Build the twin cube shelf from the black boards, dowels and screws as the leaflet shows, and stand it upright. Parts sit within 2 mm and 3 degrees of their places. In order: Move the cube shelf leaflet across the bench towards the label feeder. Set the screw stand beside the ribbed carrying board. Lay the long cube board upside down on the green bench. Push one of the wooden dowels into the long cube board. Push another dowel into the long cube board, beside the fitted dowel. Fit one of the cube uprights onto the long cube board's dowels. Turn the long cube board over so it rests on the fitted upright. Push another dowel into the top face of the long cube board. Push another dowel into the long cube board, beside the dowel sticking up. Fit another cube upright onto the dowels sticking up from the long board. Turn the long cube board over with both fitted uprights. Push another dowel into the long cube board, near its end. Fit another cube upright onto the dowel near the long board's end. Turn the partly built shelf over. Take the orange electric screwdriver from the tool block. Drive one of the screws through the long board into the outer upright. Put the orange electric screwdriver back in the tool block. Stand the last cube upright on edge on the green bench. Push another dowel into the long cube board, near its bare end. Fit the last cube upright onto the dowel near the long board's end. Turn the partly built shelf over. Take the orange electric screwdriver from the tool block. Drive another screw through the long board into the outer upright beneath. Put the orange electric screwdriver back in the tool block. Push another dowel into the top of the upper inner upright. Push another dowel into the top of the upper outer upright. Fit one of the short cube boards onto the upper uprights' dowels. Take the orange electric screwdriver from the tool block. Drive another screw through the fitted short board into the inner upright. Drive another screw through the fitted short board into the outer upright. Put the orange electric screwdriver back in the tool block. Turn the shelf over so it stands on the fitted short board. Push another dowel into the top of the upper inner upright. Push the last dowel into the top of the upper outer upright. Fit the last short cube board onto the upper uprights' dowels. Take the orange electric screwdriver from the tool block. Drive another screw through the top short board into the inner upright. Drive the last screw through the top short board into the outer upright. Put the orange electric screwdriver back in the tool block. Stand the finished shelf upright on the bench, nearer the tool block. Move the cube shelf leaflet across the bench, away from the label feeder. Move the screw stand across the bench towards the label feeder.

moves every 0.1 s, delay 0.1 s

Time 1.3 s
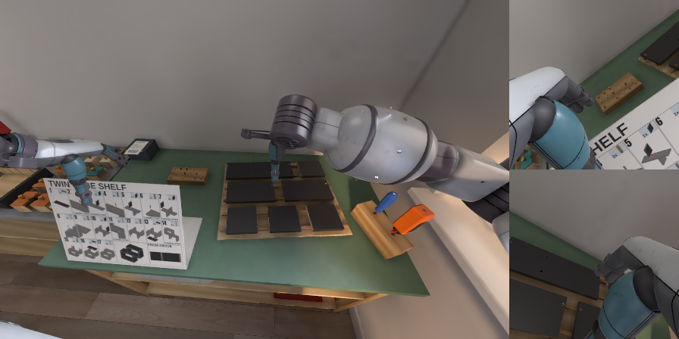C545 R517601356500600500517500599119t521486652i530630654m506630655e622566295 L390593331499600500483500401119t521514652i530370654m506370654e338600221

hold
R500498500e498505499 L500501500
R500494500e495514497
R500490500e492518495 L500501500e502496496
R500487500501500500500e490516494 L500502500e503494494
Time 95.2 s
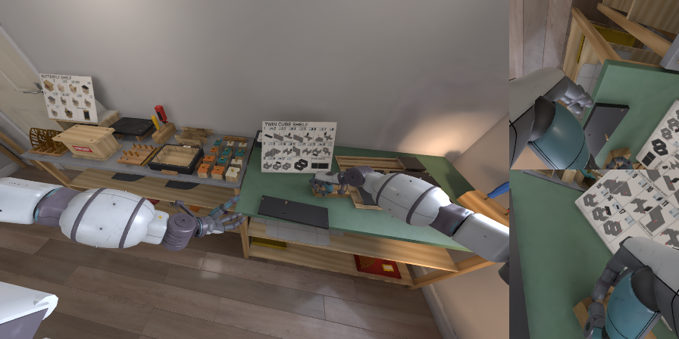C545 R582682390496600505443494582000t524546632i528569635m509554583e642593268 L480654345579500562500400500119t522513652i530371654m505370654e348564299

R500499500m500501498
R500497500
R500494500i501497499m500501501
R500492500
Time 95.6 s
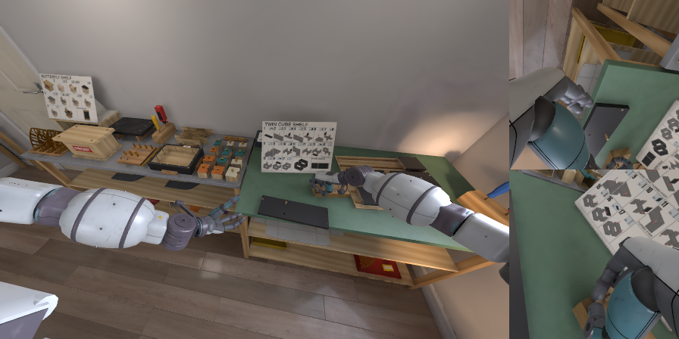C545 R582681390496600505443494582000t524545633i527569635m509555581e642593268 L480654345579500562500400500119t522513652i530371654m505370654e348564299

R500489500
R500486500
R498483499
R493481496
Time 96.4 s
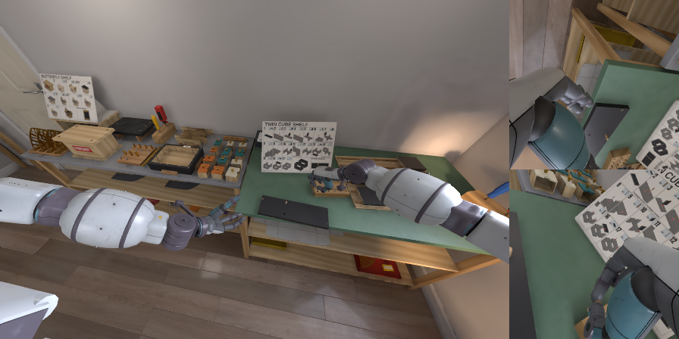C545 R575670385497600506444493582000t524545633i528569636m509555582e645589265 L480654345579500562500400500119t522513652i530371654m505370654e348564299

R456501471500502501500t501504498i500497498m500500499e499507494
R456501471501503501500t501505498i500496498m500500498
R456502470i500495498m500501497
R456503470501502501500t501506497i501495497
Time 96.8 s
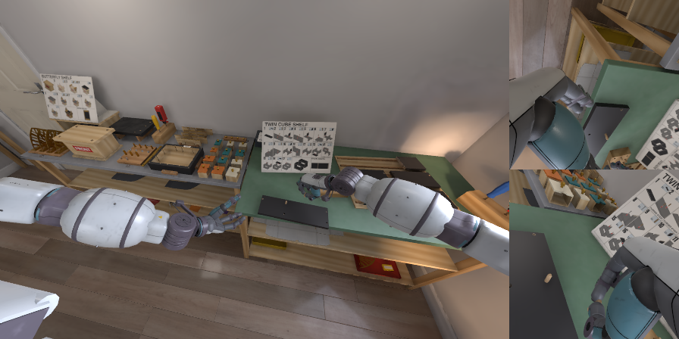C545 R555670372496600507447492584000t524546633i527569635m509555580e645594262 L481654346579500562500400500119t522513652i530371654m505370654e348564299

R457502472501502500500
R459504473500502500500i501494497m500500499
R466508478500502500500
R474512482
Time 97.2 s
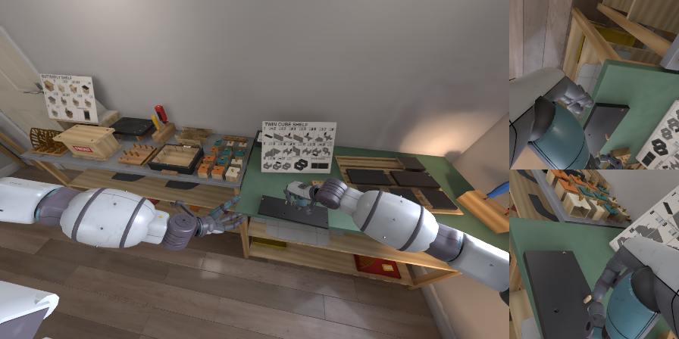C545 R540671362496600508449491586000t524546633i527569635m509556579e642601261 L481654346579500562500400500119t522513652i530371654m505370654e348564299

R485514489
R493513495501500500500
R498509499
R500505500
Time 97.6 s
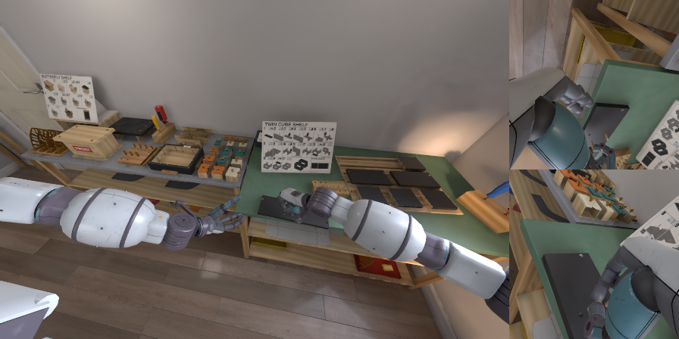C545 R534677358496600508450491586000t524546633i527569635m509556579e638607259 L481654345579500562500400500119t522513652i530371654m505370654e348564299

hold
hold
hold
R500500500
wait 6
R499503499e501499501
R499507497
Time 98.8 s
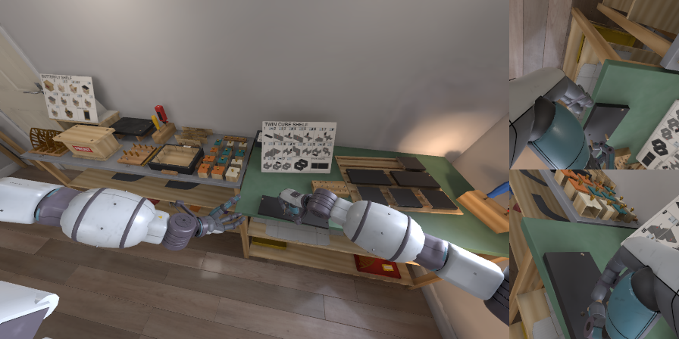C545 R535677358496600508450491586000t524546633i527569635m509556579e638608259 L481654345579500562500400500119t522513652i530371654m505370654e348564299

R499509498
R499508499
R500506501
R500505501
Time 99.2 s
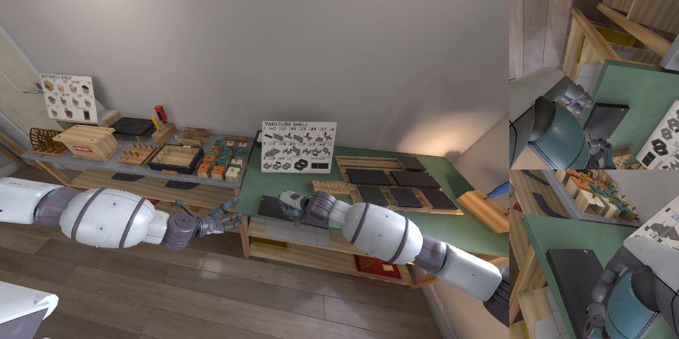C545 R534680358496600508450491586000t524546633i527569635m509556579e638609259 L481654345579500562500400500119t522513652i530371654m505370654e348564299

R500503502
R500503502
R500503501
R500503500
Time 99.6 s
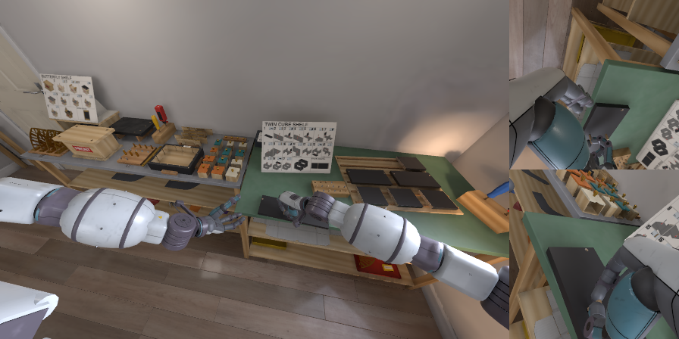C545 R534682358496600508450491586000t524546633i527569635m509556579e637609259 L481654345579500562500400500119t522513652i530371654m505370654e348564299

R500503500
R500502500
R500502500
hold
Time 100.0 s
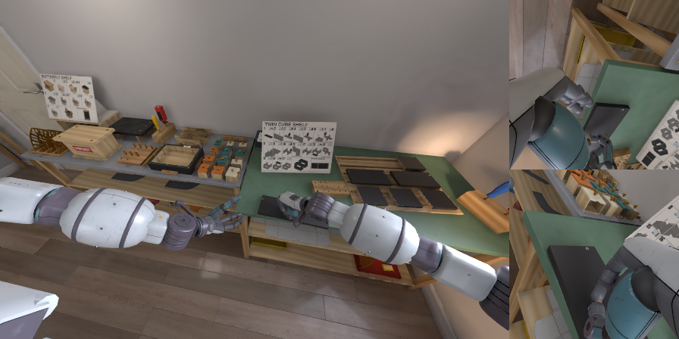C545 R534683359496600509450490586000t524546633i527569635m509556579e637610259 L481654345579500562500400500119t522513652i530371654m505370654e348564299

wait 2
Rt501508497i501493497m500500501
Rt502514493i502487493m500500502
Rt503520490i504482489m500500501
R500502500t503520489
R500504500m500500499
R500507500
R500509500
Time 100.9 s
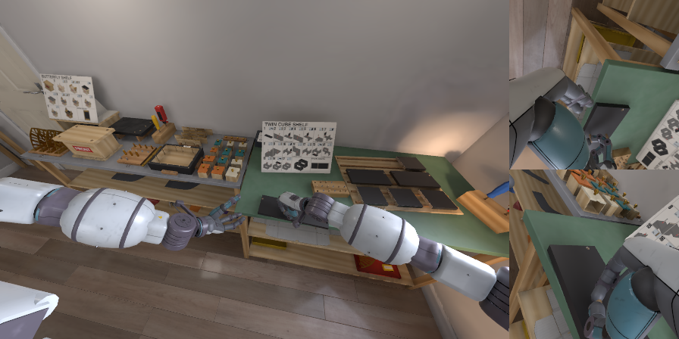C545 R534683358496600509450490586000t524546633i527569635m509556579e637610259 L481654345579500562500400500119t522513652i530371654m505370654e348564299

R500510500
R500511500
R500512500
R500512500
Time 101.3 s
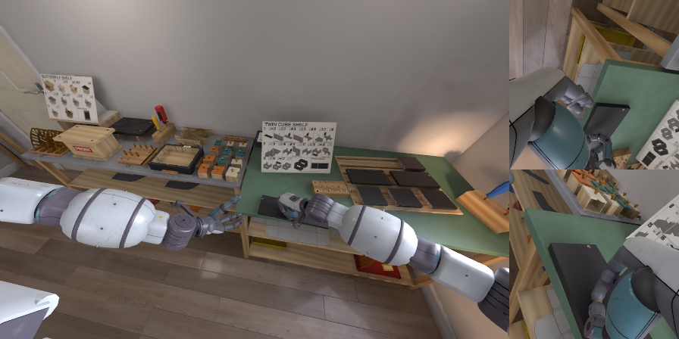C545 R534685359496599509450490586000t524546632i527569635m509556579e636611259 L481654346579500562500400500119t522513652i530371654m505370654e348564300

R500512500499500500500
hold
hold
R500508500
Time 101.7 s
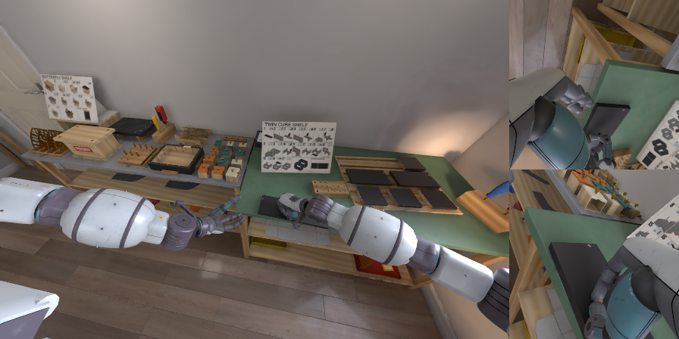C545 R534685359495599509450490586000t523546632i527569635m509556579e636611259 L481654346579500562500400500119t522513652i530371654m505370654e348564300

R500504500
R500502500
R499500500
R499499501
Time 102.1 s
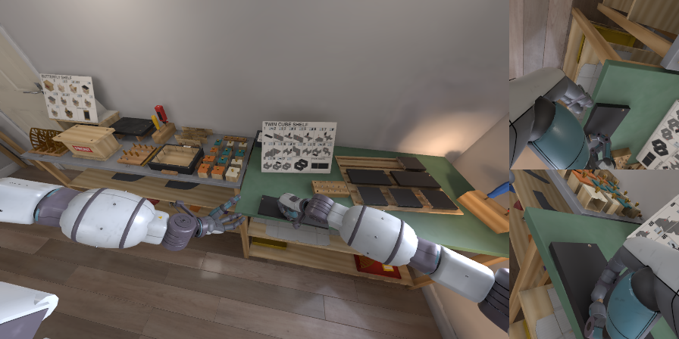C545 R534685358495600508450491586000t523547632i527569635m509556579e636611258 L481654345579500562500400500119t522513652i530371654m505370654e348564299

hold
R500500500
Ri504481487
hold
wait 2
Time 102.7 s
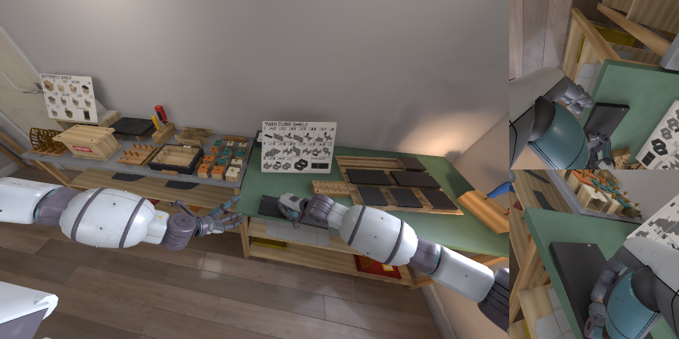C545 R534685358496600508450491586000t524547633i528569636m509556579e636611258 L480654345579500562500400500119t522513652i530371654m505370654e348564299

R499500500
hold
hold
hold
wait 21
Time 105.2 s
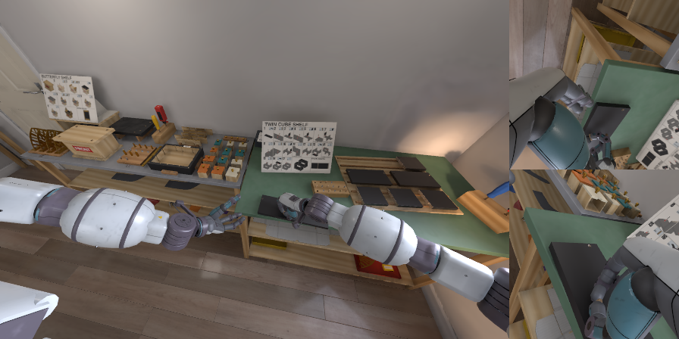C545 R534685358496600508450491586000t523547633i528569636m509556579e636611259 L481654345579500562500400500119t522513652i530371654m505370654e348564299

hold
hold
hold
hold
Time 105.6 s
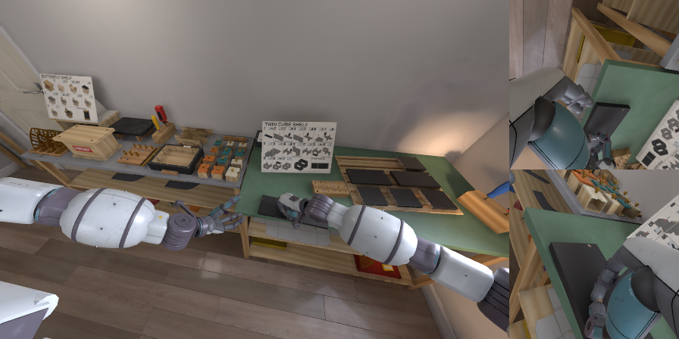C545 R534685358496600508450491586000t524547633i528569636m509556579e636611259 L481654345579500562500400500119t522513652i530371654m505370654e348564299

hold
hold
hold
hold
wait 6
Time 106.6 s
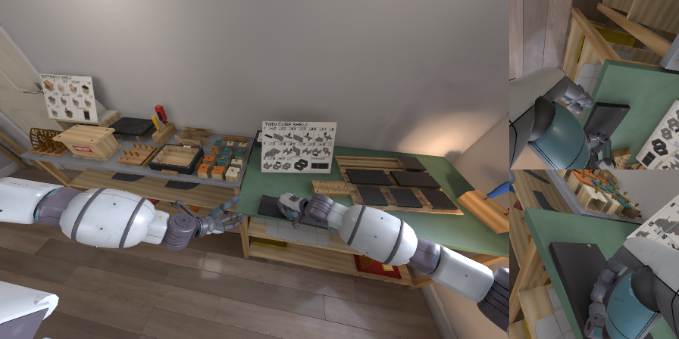C545 R534685358496600508450491586000t523547633i528569636m509556579e636611259 L481654345579500562500400500119t522513652i530371654m505370654e348564299

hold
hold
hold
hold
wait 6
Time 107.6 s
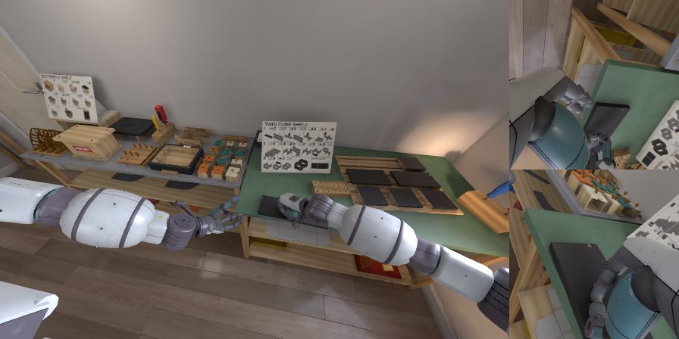C545 R534685358496600508450491586000t523547633i528569636m509556579e636611259 L481654345579500562500400500119t522513652i530371654m505370654e348564299

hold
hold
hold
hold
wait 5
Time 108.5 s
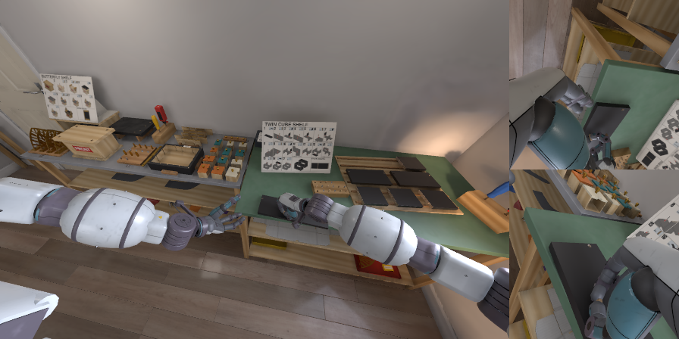C545 R534685358496600508450491586000t523547633i528569636m509556579e636611259 L481654345579500562500400500119t522513652i530371654m505370654e348564299

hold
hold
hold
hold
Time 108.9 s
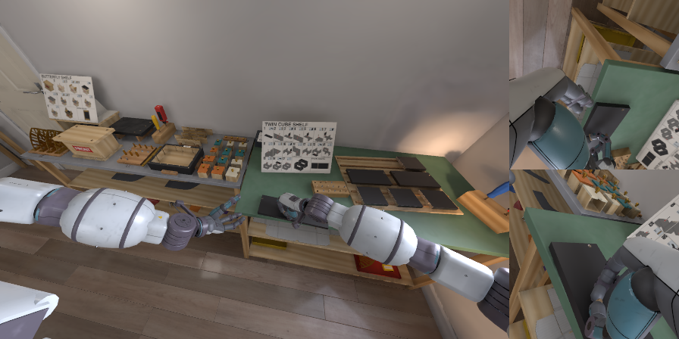C545 R534685358496600508450491586000t523547633i528569636m509556579e636611259 L481654345579500562500400500119t522513652i530371654m505370654e348564299

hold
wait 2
Rt505519489
hold
hold
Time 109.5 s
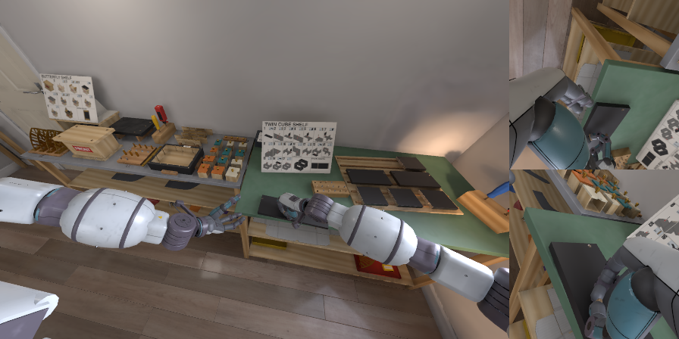C545 R534685358496600508450491586000t524547633i528569636m509556579e636611259 L480654345579500562500400500119t522513652i530371654m505370654e348564299

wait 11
Rt503512494i502488493
Rt500502499i500498499
Rt500499500i500501500
hold
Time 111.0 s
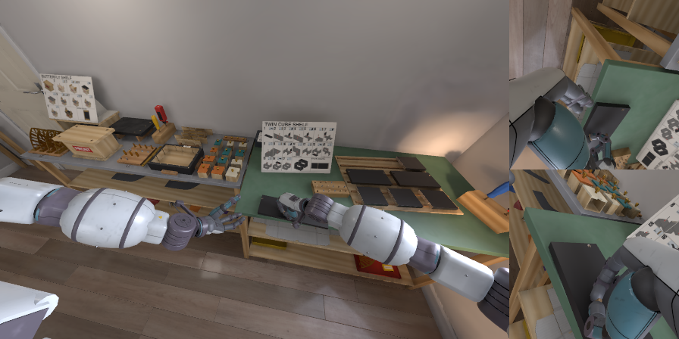C545 R534685358495600508450491586000t524547633i528569636m509556579e636611259 L481654345579500562500400500119t522513652i530371654m505370654e348564299

Rt500499500i500501500
Rt500499500i500501500
Rt500495500i499504500
Rt500493500i498507499m500499506
Rt500495500m500500507
Rt500499500i499502499m500500507
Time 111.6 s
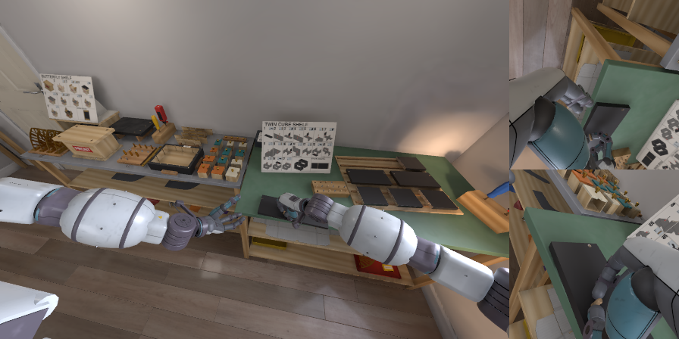C545 R534685358496600508450491586005t524540633i527575635m509555582e636611259 L481654345579500562500400500119t522513652i530371654m505370654e348564299

Rm500500507
R500499500i500499500m500499506
R500496500m500499505
R500491500
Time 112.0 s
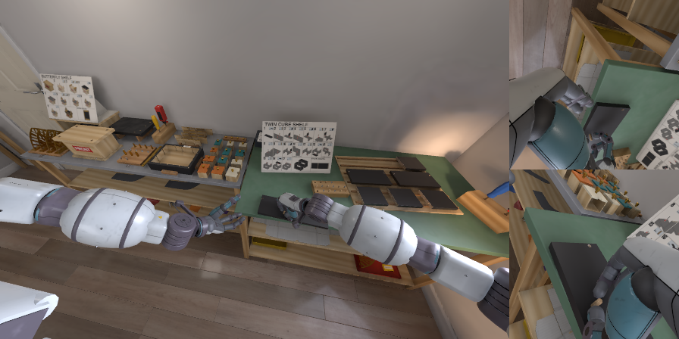C545 R534684358496600508450491586005t523540633i526576635m509554591e636611259 L481654345579500562500400500119t522513652i530371654m505370654e348564299

R500485500
R500479500m500500501e506489503
R501476500e507487504
R501478500
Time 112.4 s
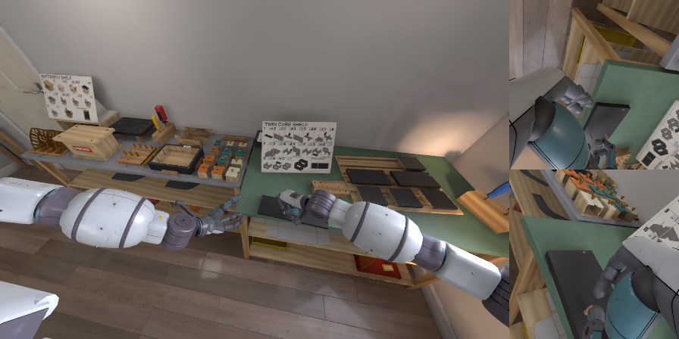C545 R534678358495600508450490586005t524541633i526576635m509554592e637608259 L481654345579500562500400500119t522513652i530371654m505370654e348564299

R500486500
R499493500
R500497501
hold
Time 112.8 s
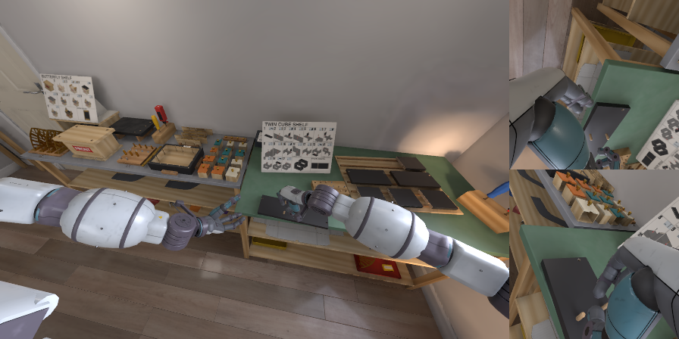C545 R534672358496600508450491586004t524541633i526576635m509554593e639605260 L481654345579500562500400500119t522513652i530371654m505370654e348564299

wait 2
Rt501500501i500500501
Rt501495506i499506508m499500506
Rt500480517i497524518m499504526
Rt501460520i499541518m497531552
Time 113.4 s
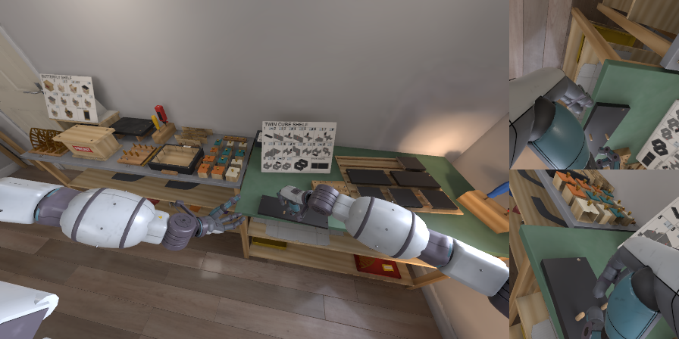C545 R534672358496600508450491586009t524538636i526580641m508554596e639605260 L481654345579500562500400500119t522513652i530371654m505370654e348564299

Rt501457513i503544509m498570553
Rt499467503i506528501m498571534
Rt497483498i505513498m500542509
Rt497491498m500518500
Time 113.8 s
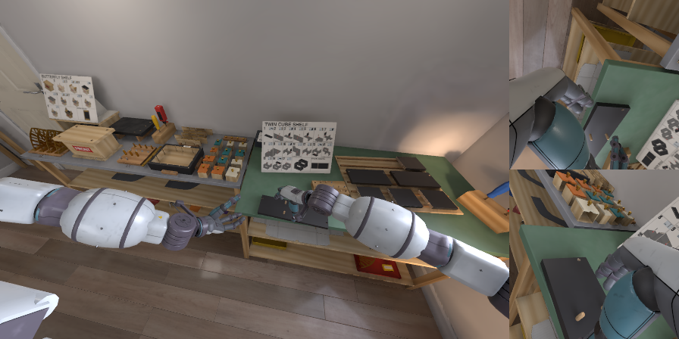C545 R534672358496600508450491586112t524492653i528627654m505621655e639605260 L481654345579500562500400500119t522513652i530371654m505370654e348564299

Rt498496499
hold
Rt500502501i500498501m500498500
R505500501500501500500t500503501
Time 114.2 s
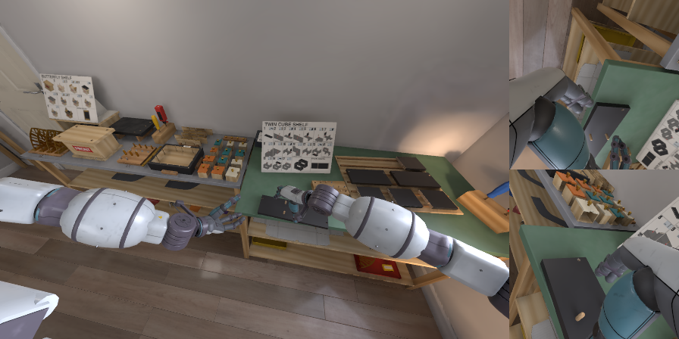C545 R534672358496600508450491586119t521487652i530628654m505630655e639605260 L481654345579500562500400500119t522513652i530371654m505370654e348564299

R512499502500502500500
R525497505500504500500
R536495507499505500500
R546494509499507500500
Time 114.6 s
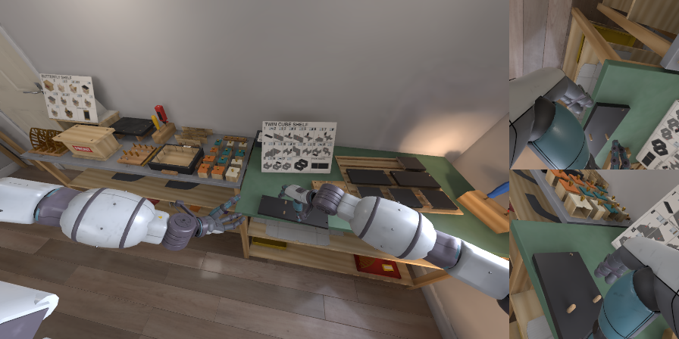C545 R541671360496600508453491588117t522489653i530627655m505627655e641604258 L481654345579500562500400500119t522513652i530371654m505370654e348564299

R551494511499507500500e518479486
R554494511499508500500e518478486
R556493512499508500500
R555495510498508499500
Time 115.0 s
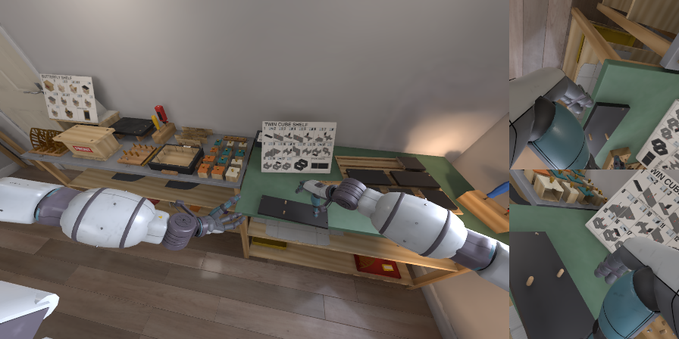C545 R565669365497600507464493593117t522489653i530627654m505627655e650594251 L481654345579500562500400500119t522513652i530371654m505370654e348564299

R555492512499508499500
R555492512499508500500
R555494511499508500500
R555494510499509499500e510484491
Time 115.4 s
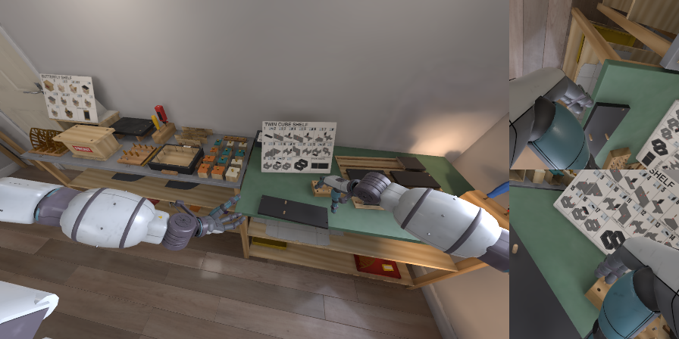C545 R588666369497600505475494597117t522489653i530627654m505627655e655588246 L481654345579500562500400500119t522513652i530371654m505370654e348564299

R555493511499509499500
R555493511499508499500
R554493512499508500500
R555494511499508500500
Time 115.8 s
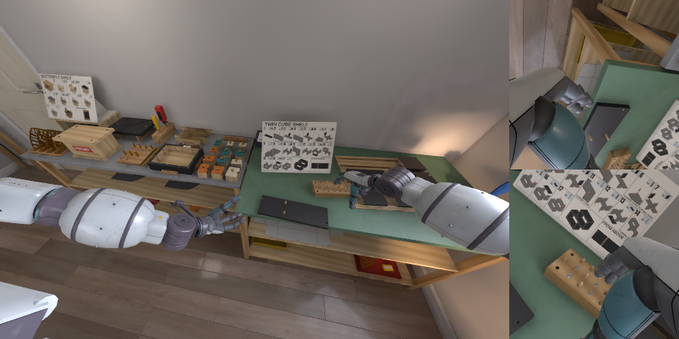C545 R607663373499600504485496599117t522489653i530627654m505627655e657583243 L480654345579500562500400500119t522513652i530371654m505370654e348564299

R555493511499508499500
R554493511499508499500e503490500
R554493511499508499500e502491502
R553496511499508499500e501494503
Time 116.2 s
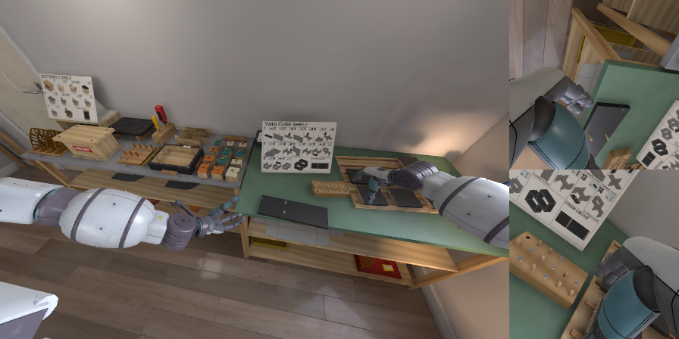C545 R630660377499600502496498600117t522489653i530627654m505627655e659580242 L480654345579500562500400500119t522513652i530371654m505370654e348564299

R548500509499507499500e499498504
R538509507499506499500e498502505
R527515506500504499500
R514522503
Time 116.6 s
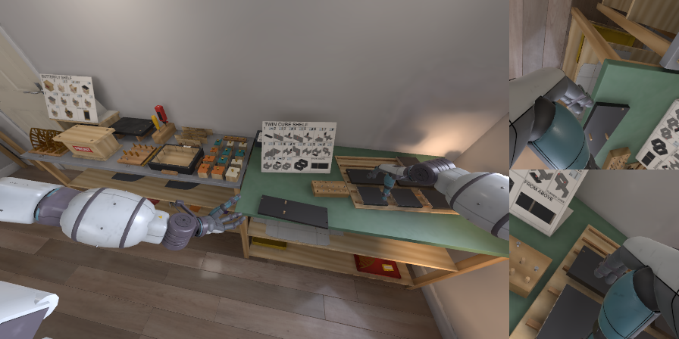C545 R649663381499600501506499600117t522489653i530627654m505627655e658579245 L480654345579500562500400500119t522513652i530371654m505370654e348564299

R505520502501501499500
R501515500
R500509499
R500502500500500500500
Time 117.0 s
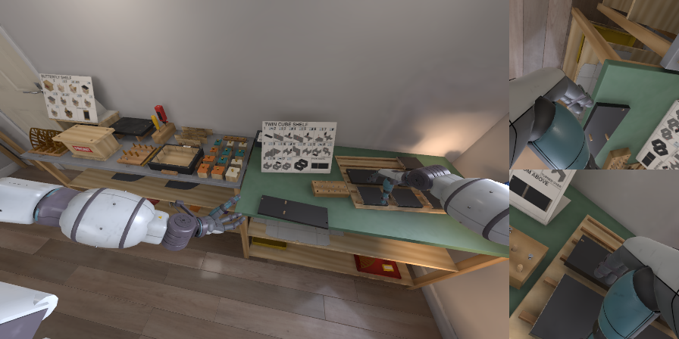C545 R651669381500600501507499600117t522489653i530627654m505627655e657581245 L480654345579500562500400500119t522513652i530371654m505370654e348564299

hold
hold
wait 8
R500502500
R500506501
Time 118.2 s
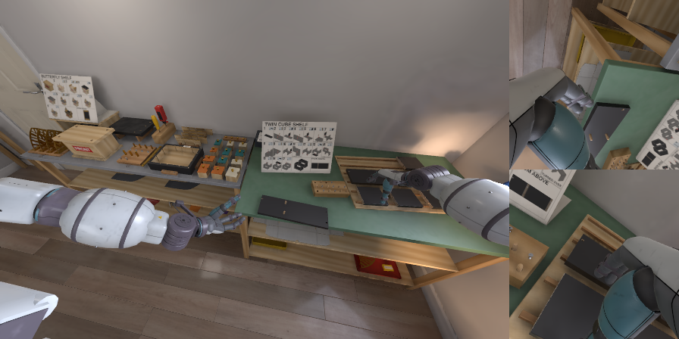C545 R651669381500600501507499600117t522489653i530627654m505627655e657582246 L480654345579500562500400500119t522513652i530371654m505370654e348564299

R500511502
R500514502
R500516501
R500516501
